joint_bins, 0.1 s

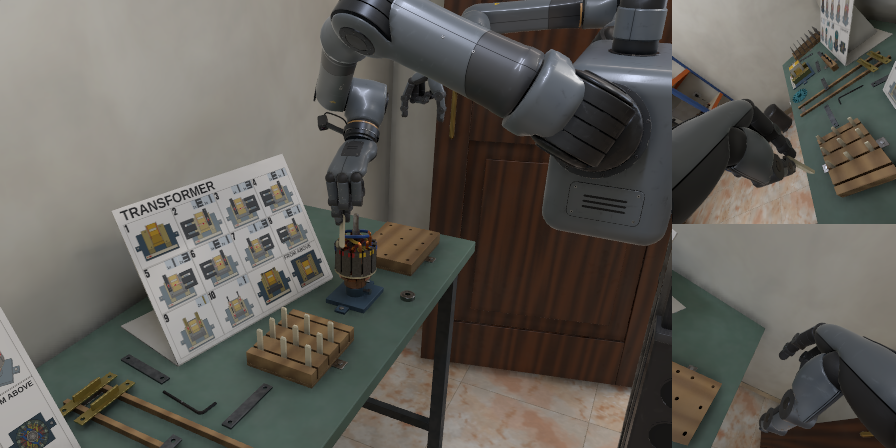R joints 116 117 -120 114 -96 50 -150, 499 -389 316, 0 0 -100, 99 -15 0, 50, tips 16 1 124, 28 91 126, 6 44 75, -13 40 66. L joints 114 35 -118 89 -71 100 -23, 464 115 252, -9 12 -99, 14 -98 -14, 0, tips 16 -37 123, 24 -52 125, 6 -45 64, -13 -42 57. Torso joints 729. Base. Camera 16 1016 704, 41 -81 -42, -89 -46 0

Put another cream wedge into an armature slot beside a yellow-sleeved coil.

128 128 128 128 128 128 128 133 128 128 128 128 128 128 128 128 128 128 128 128 135 125 130 134 118 122 113 0 128 128 128 128 128 128 128 128 128 128 128 128 128 128 128 128
